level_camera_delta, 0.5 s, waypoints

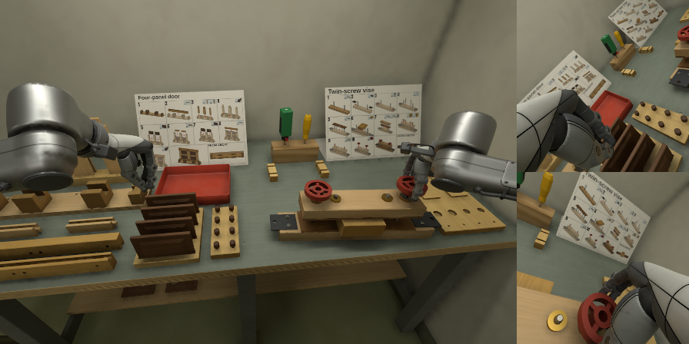R 408 433 508, 3 100 -2, 36 1 93, 72, tips 12 8 134, 26 96 136, 6 96 135, -11 47 60. L -251 359 426, 0 100 0, -32 0 -95, 0, tips 18 -45 134, 26 -55 135, 6 -53 135, -11 -45 65. Base. Head -1 37. Camera 1412, 0 61 79, 100 0 0

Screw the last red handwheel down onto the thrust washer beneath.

R502500501499385502502t500498500i500500500m500500500r500497510 L500501500t500497499i499502499m500500500r500500500 B500500500 E499500
